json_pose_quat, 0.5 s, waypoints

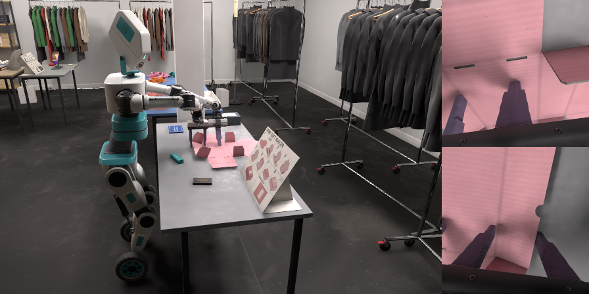R 447 65 808, 0 5 -100, -100 0 0, 76. L 593 72 799, 1 -48 -88, 100 0 1, 0. Base. Camera 193 -1927 1628, 19 90 -38, 98 -20 1
{"right": {"position": [0.447, 0.065, 0.808], "rotation": [0.016, -0.706, 0.708, 0.018], "gripper": 0.076}, "left": {"position": [0.593, 0.072, 0.799], "rotation": [0.177, 0.686, 0.685, -0.171], "gripper": 0.000}, "base": [0.000, 0.000, 0.000]}

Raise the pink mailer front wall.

{"right": {"position": [0.478, 0.064, 0.842], "rotation": [0.037, -0.707, 0.705, 0.038], "gripper": 0.031}, "left": {"position": [0.589, 0.073, 0.792], "rotation": [0.170, 0.687, 0.685, -0.173]}}
